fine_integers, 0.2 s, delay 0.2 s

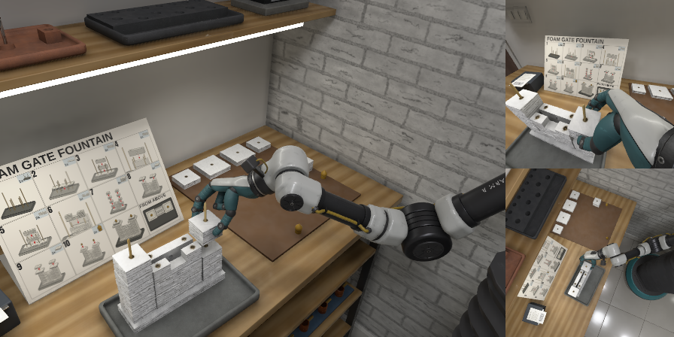R 649 -326 976, 47 37 -80, 64 -77 1, 49, tips 15 13 124, 23 77 126, 6 76 125, -10 43 56, -22 42 51. Base. Camera 631 341 1575, -9 -82 -56, -100 7 6
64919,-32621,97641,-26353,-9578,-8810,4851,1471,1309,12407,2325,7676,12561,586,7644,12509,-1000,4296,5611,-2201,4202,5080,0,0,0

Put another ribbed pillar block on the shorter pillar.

64874,-32656,94059,-26367,-9574,-8805,3376,1534,3422,12033,2265,6603,12334,554,6562,12226,-1016,4279,5601,-2166,4203,5070,21,0,-1
